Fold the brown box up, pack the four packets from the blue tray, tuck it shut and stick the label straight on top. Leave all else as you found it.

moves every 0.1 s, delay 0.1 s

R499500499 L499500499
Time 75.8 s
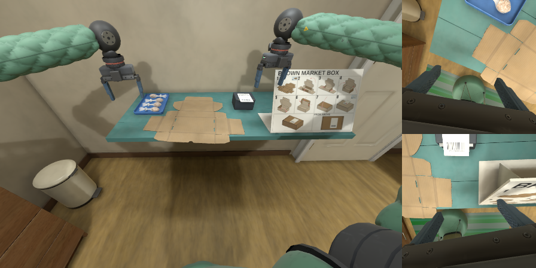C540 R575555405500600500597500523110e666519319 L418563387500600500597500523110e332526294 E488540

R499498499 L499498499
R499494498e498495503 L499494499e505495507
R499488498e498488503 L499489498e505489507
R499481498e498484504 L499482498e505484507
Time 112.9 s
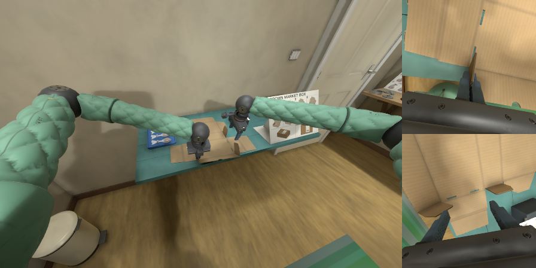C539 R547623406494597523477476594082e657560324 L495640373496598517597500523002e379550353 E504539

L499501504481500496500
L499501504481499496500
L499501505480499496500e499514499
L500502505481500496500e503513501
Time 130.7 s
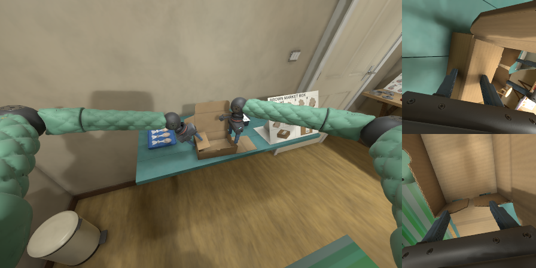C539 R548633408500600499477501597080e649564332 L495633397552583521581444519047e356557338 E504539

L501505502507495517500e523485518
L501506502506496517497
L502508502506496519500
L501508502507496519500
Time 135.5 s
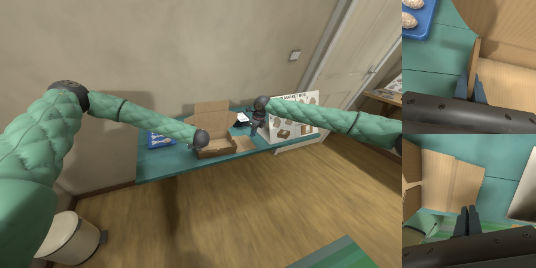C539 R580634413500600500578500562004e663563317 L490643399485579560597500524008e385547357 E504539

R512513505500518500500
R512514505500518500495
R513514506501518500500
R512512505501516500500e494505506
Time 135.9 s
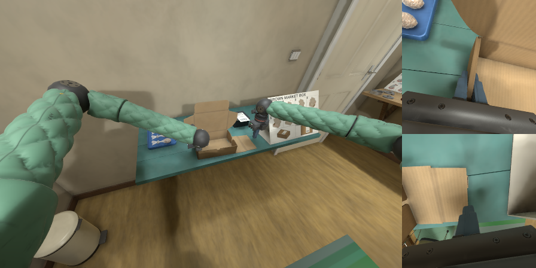C539 R585640416500600499593500538000e663567317 L490643399485579560597500523008e385547357 E504539

R508507503500510500500
hold
hold
hold
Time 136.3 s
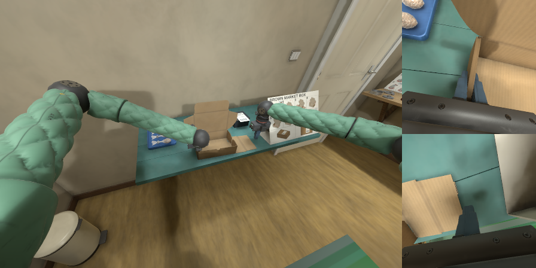C539 R588643418500600499597500523000e663567316 L490643399485579560597500523008e385547357 E504539

R501508500
R500515501
R500517501
R501516502
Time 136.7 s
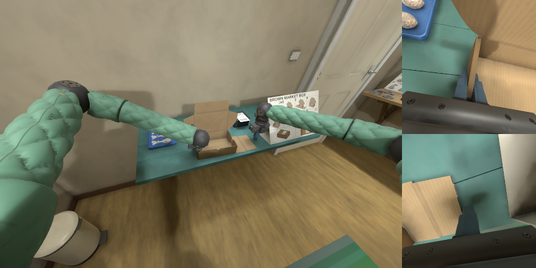C539 R588648419500600499597500524000e662570317 L490643399485579560597500524008e385547357 E504539

R500512500
R497508498
R494504497
R491503497
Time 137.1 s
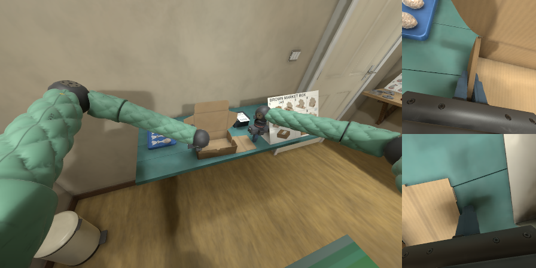C539 R587651419500600500597500523000e661571318 L490643399485579560597500523008e385547357 E504539

R492503498
R495502498
R497496498499499503500
R497489498499499506500 L501500499
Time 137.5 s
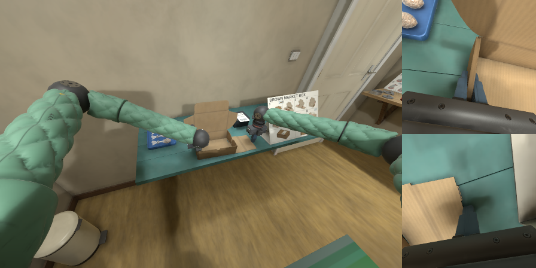C539 R585651418500600500597500523000e661572318 L490643399485579560597500523008e385547357 E504539

R496484498499500508500
R494482498499500508500e498497503
R491481497498500507500
R487481496498500507500
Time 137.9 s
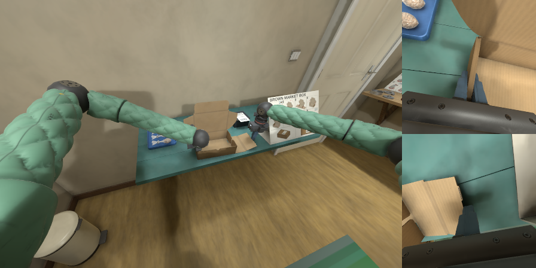C539 R583644418490599498597510524000e662570317 L490643399485579560597500524008e385547357 E504539

R484486495498500508500
R481490495498500510500
R478497494498500510500
R477503494498500510500
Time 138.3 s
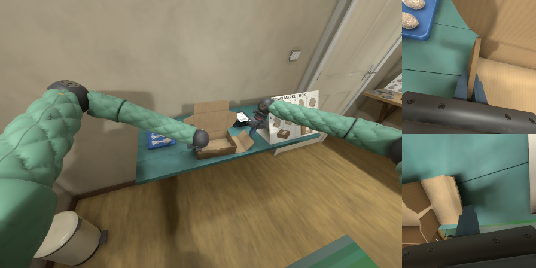C539 R576638416478597494595522523000e663570316 L490643399485579560597500524008e385547357 E504539

R485505496498500512500
R493505497498500514500
R498512498498500513500e496517500
R499519498498500509500e494516502
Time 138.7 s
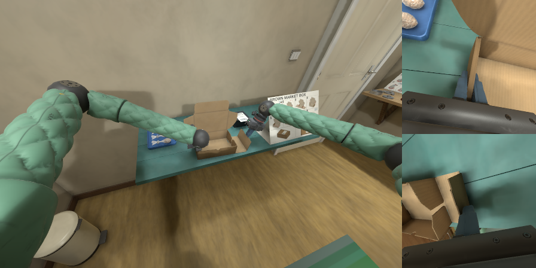C539 R571640415462592491589539522000e663576315 L490643399485579560597500523008e385547356 E504539

R498523498499500505500e492515505
R498523498
R496514498
R496503498
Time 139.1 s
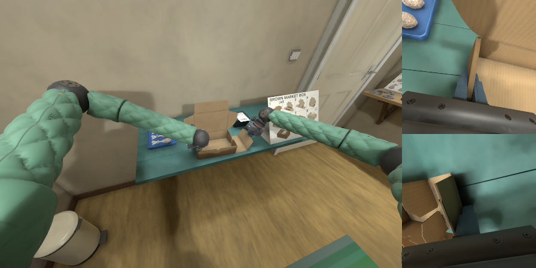C539 R570649414456589489587545521000e662581314 L490643399485579560597500523008e385547356 E504539

R496494498500500502500
R497488498499500503500
R496484498499500504500
R493481497499500506500
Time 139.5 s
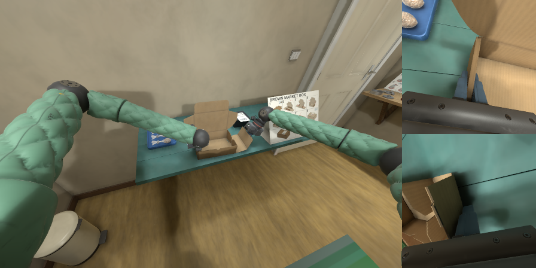C539 R568645414453587488585549521000e662581314 L490643399486579560597500524008e385547356 E504539

R489480496498500508500
R487483496498500510510
R485486496498500511507
R485488495497500511532e493508505
